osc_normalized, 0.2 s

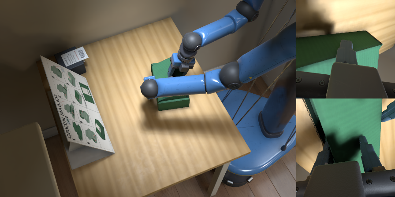R 466 -10 114, 25 1 -97, 97 4 25, 51. L 577 17 73, -8 -56 -82, 10 -83 56, 0. Base. Camera 646 900 1468, -3 -51 -86, -99 10 -3

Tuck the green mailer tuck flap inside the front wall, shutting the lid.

[-0.060, -0.002, -0.066, -0.002, -0.095, 0.000, -0.40, 0.005, -0.004, -0.001, 0.000, 0.000, 0.000, 1.00, 0.000, 0.000, 0.000]
